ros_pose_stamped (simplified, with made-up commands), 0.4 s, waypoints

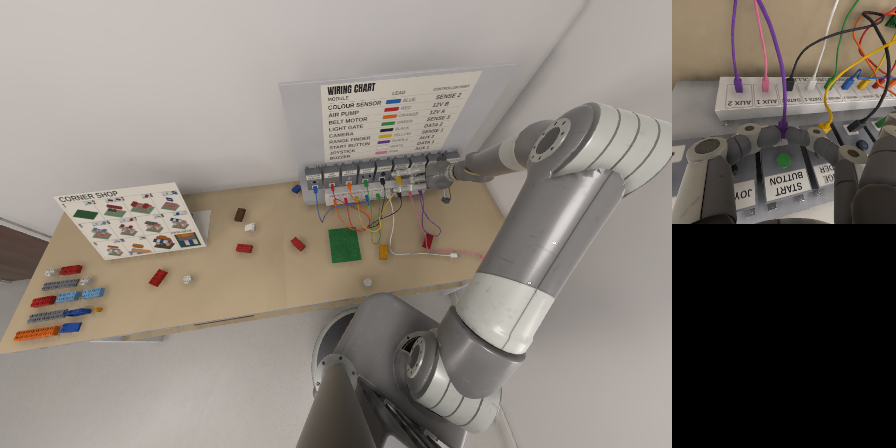R 674 233 190, 21 54 -82, -73 64 23, 5, tips 0 -16 158, 30 127 155, 0 12 161, -30 126 155. Base. Head 33 62. Camera -6 192 924, 39 26 -88, 54 -84 0
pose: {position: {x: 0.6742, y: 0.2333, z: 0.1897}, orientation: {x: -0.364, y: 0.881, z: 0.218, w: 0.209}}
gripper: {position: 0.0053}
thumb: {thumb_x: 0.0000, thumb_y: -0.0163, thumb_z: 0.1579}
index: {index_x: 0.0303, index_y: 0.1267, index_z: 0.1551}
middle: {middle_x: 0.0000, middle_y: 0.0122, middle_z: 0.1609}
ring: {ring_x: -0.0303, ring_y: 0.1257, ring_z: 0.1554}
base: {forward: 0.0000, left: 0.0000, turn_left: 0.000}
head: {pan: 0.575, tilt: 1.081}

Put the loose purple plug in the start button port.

pose: {position: {x: 0.6753, y: 0.2336, z: 0.1896}, orientation: {x: -0.364, y: 0.881, z: 0.218, w: 0.209}}
gripper: {position: 0.0000}
thumb: {thumb_x: 0.0000, thumb_y: -0.0081, thumb_z: 0.1531}
index: {index_x: 0.0303, index_y: 0.1259, index_z: 0.1554}
middle: {middle_x: 0.0000, middle_y: 0.0000, middle_z: 0.1548}
ring: {ring_x: -0.0303, ring_y: 0.1255, ring_z: 0.1555}
base: {forward: 0.0001, left: 0.0000, turn_left: 0.000}
